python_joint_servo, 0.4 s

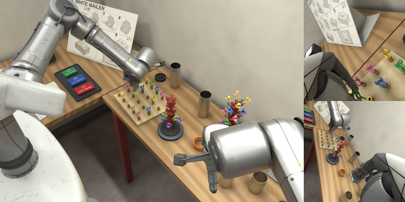R joints 80 96 -49 133 -71 64 -161, 388 -197 389, 0 0 -100, 71 70 0, 104, tips 9 -10 133, 25 112 135, 7 113 135, -11 113 131. L joints 90 63 -117 106 76 -83 141, 602 419 84, -18 -1 -98, -15 -99 3, 8, tips 16 -33 134, 17 -66 136, 6 -48 75, -11 -44 66. Torso joints 721. Base. Camera 69 -405 960, 43 56 -71, 77 -64 -3
right.servo_j([1.404, 1.670, -0.852, 2.329, -1.238, 1.111, -2.815])
right.gripper.move(0.104)
right.move_thumb(0.009, -0.010, 0.133)
right.move_index(0.025, 0.112, 0.135)
right.move_middle(0.007, 0.113, 0.135)
right.move_ring(-0.011, 0.113, 0.131)
left.servo_j([1.569, 1.108, -2.038, 1.853, 1.319, -1.442, 2.464])
left.gripper.move(0.008)
left.move_thumb(0.016, -0.033, 0.134)
left.move_index(0.017, -0.066, 0.136)
left.move_middle(0.006, -0.048, 0.075)
left.move_ring(-0.011, -0.044, 0.066)
torso.move(0.721)
base.move(0.000, 0.000, 0.000)

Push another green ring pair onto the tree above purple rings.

right.servo_j([1.404, 1.669, -0.853, 2.327, -1.239, 1.111, -2.816])
left.servo_j([1.583, 1.228, -1.953, 1.896, 1.294, -1.203, 2.048])
left.gripper.move(0.000)
left.move_thumb(0.016, -0.040, 0.132)
left.move_index(0.018, -0.058, 0.134)
left.move_middle(0.007, -0.048, 0.070)
left.move_ring(-0.011, -0.045, 0.062)
